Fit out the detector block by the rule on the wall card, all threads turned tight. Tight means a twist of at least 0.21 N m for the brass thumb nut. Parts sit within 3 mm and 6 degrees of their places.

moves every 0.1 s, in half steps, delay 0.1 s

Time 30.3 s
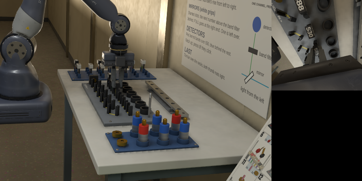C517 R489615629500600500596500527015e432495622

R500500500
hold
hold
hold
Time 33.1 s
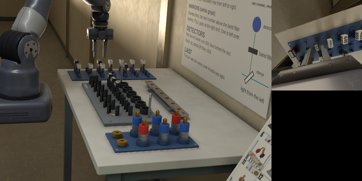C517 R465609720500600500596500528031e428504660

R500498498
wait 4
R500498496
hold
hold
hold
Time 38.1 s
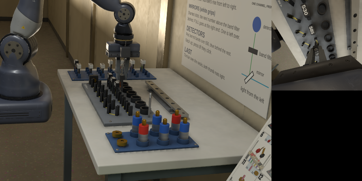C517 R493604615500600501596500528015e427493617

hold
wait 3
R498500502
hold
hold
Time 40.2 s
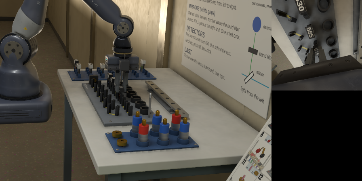C517 R493615615500600501596500528015e435496617

hold
hold
hold
hold
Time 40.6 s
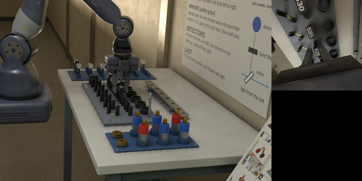C517 R493616616500600500596500528031e435496617

hold
R500476498
R498450502
R487434522
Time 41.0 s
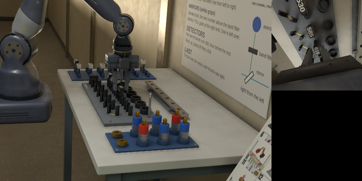C517 R493612615500600501596499528031e434495617

R473432549
R460454573
R450484589
R446498597
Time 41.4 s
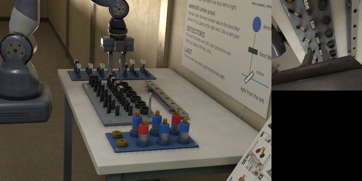C517 R487601627501600500596499528031e421491620

R444500599
R444500599
R446502599
R446502597
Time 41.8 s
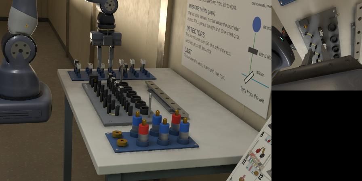C517 R475601649501600500596500528031e414490623

R446500597
R446500597
R446502599
R446502599
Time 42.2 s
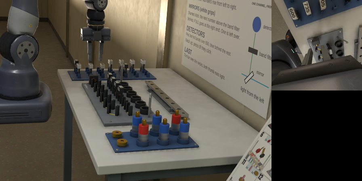C517 R463601670501600499596500528031e412490626

R446500599
R446500599
R446502599
R446502599
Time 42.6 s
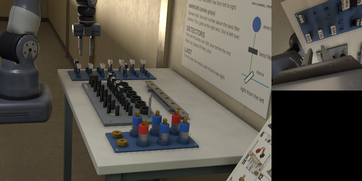C517 R452601692501600499596500528031e414492634

R446504595
R456522577
R469540557
R485540532
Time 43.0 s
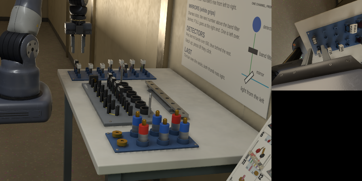C517 R442604710501600499596500528031e415495646

R494530510502498500500
R500516500
hold
hold
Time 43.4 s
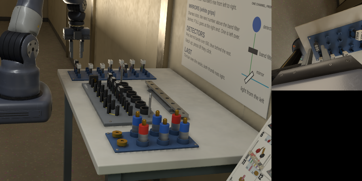C517 R440609713501600500596499528031e416497652

hold
hold
hold
R500498496
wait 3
R502514496500502502500
R502530496
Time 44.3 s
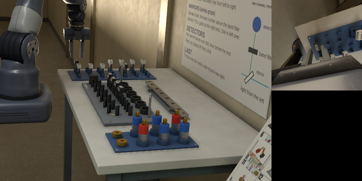C517 R440609713501600500596500528031e416497652

R500534496
R500528498502500500500
R500516498
hold
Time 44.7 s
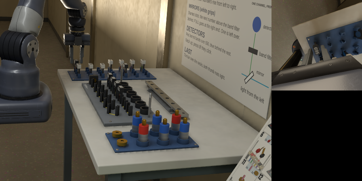C517 R441616712500600500596500528031e418499656

hold
R500498498500500500469
hold
hold
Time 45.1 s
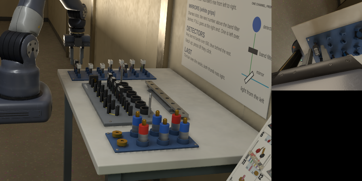C517 R441617712500600500596500528025e418499656

hold
hold
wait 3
R500476498
R500448498
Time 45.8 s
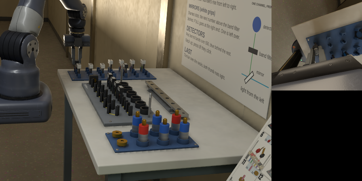C517 R441616712500600500596500528015e418499656

R502416494
R506400486
R519408460
R534430433
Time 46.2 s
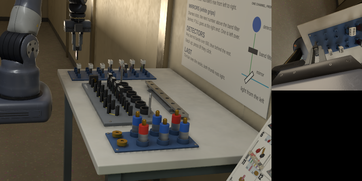C517 R442598710500600501596500528015e414495646

R546462413
R552486401
R554498397
R554500395
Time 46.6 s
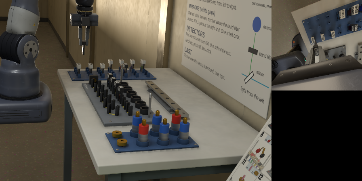C517 R451591691499600501596500528015e411491632

R552500397
R554500393
R554502395
R554502397496500498500
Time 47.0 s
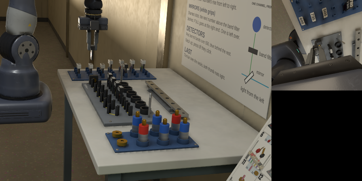C517 R463591669499600502596500528015e407490623

R554500397
R554500395
R554502397
R554502395
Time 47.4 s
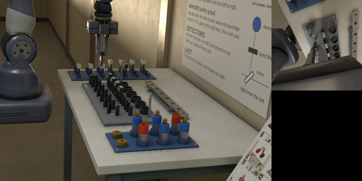C517 R474591647500600501596500528015e406490620

R554500395
R554500395
R554502395
R552504397
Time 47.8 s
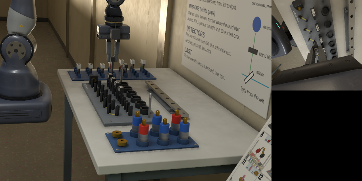C517 R485591625500600501596500528015e411490619

R554510397
R550524403
R536548429
R523564455
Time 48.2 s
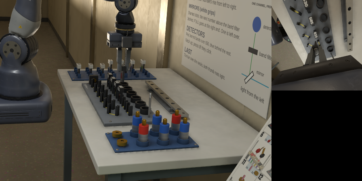C517 R495594605500600501596500528015e423492616

R512556480
R504536494
R500516500
R500504500
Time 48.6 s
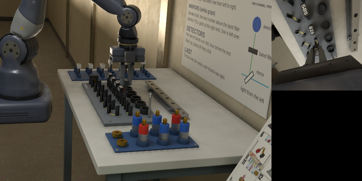C517 R498605601500600500596500528015e432495613

hold
hold
hold
R498500500
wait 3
R500502500
R500508500
R500516500
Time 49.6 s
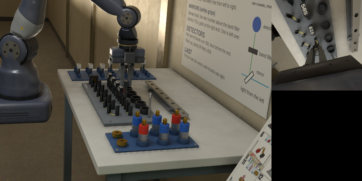C517 R497605601500600500596500528015e432495613

R500522500
R498530500
R498536500
R498532502
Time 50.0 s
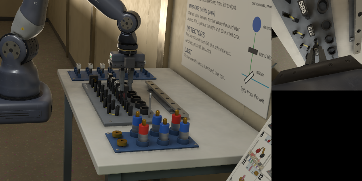C517 R498610601500600500596500528015e435496612

R498522502
R498510502
hold
hold
